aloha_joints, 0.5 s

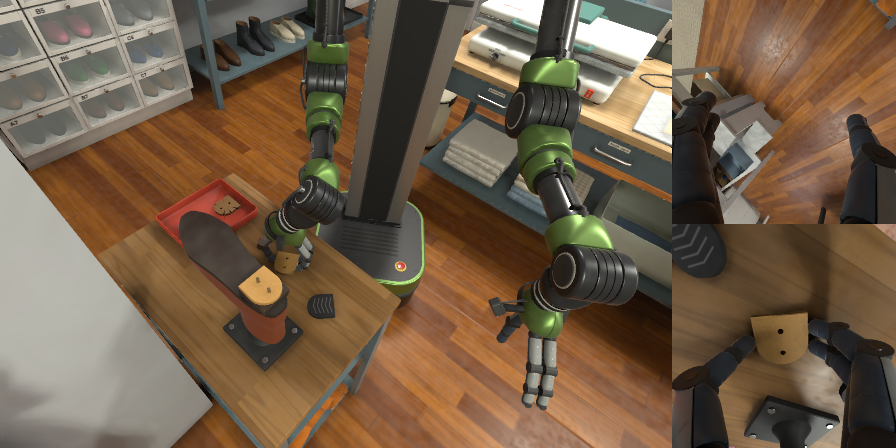R joints -7 10 79 -39 -94 -82, 518 -238 17, 0 1 -100, 4 100 1, 54, tips 0 -38 145, 12 32 147, -12 32 147. L joints 0 37 56 0 -104 0, 726 221 122, 48 0 -88, -88 0 -48, 126, tips 0 75 145, 12 -74 147, -12 -74 147. Torso joints 648. Base. Camera 979 -114 743, -63 -3 -77, -13 99 7
[0.000, 0.646, 0.976, 0.000, -1.819, 0.000, 1.00, 0.000, 0.075, 0.145, 0.012, -0.074, 0.147, -0.012, -0.074, 0.147, -0.114, 0.167, 1.383, -0.681, -1.647, -1.435, 0.42, 0.000, -0.038, 0.145, 0.012, 0.032, 0.147, -0.012, 0.032, 0.147, 0.648, 0.000, 0.000, 0.000]

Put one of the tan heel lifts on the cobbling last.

[0.000, 0.645, 0.979, 0.000, -1.821, 0.000, 1.00, 0.000, 0.075, 0.145, 0.012, -0.074, 0.147, -0.012, -0.074, 0.147, -0.113, 0.162, 1.392, -0.675, -1.649, -1.441, 0.29, 0.000, -0.033, 0.145, 0.012, 0.030, 0.146, -0.012, 0.029, 0.146, 0.648, 0.000, 0.000, 0.000]
